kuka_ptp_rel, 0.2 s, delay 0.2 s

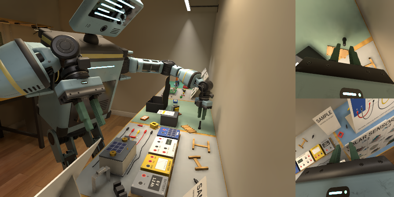R joints 90 63 -49 135 -113 100 63, 450 -292 312, 56 -4 -83, -5 -100 1, 27. L joints 104 64 -101 75 -88 74 69, 514 509 89, 0 0 -100, 85 -53 0, 27. Torso joints 462. Base. Camera 780 -551 505, -53 80 -29, 83 56 5

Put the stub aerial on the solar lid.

R: PTP_REL {A1 -0.01, A2 0.06, A3 0.03, A4 0.06, A5 0.03, A6 -0.01, A7 0.02}
L: PTP_REL {A1 -1.78, A2 -0.52, A3 -0.16, A4 -0.74, A5 -0.14, A6 -1.87, A7 -0.13}
